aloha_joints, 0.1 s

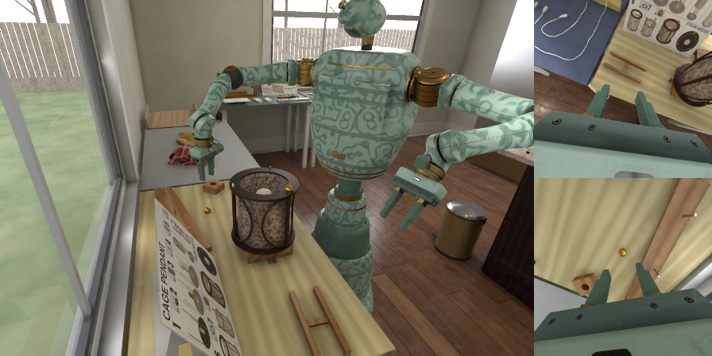R joints 90 48 -111 77 -109 79 -97, 513 -354 182, 0 0 -100, 97 24 0, 45. L joints 68 78 -77 118 -132 53 14, 484 337 283, 59 -22 -78, -35 -94 0, 47. Torso joints 428. Base. Camera 1152 499 698, -68 -58 -45, -66 75 2
[1.179, 1.370, -1.349, 2.062, -2.300, 0.926, 0.239, 0.42, 1.569, 0.843, -1.939, 1.353, -1.905, 1.371, -1.693, 0.41, 0.428, 0.000, 0.000, 0.000]

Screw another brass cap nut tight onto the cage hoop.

[1.179, 1.369, -1.349, 2.062, -2.301, 0.926, 0.239, 0.42, 1.508, 0.828, -1.944, 1.278, -1.878, 1.304, -1.889, 0.41, 0.428, 0.000, 0.000, 0.000]
